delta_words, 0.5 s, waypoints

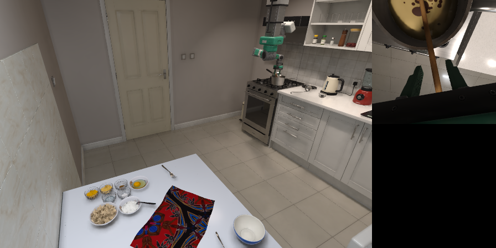R 1213 635 2745, -1 100 -2, 80 0 -60, 45. Base. Camera 958, 0 44 90, 100 1 0

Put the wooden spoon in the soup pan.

R right 2 up 15 away 4 tipaway 0 B500500500
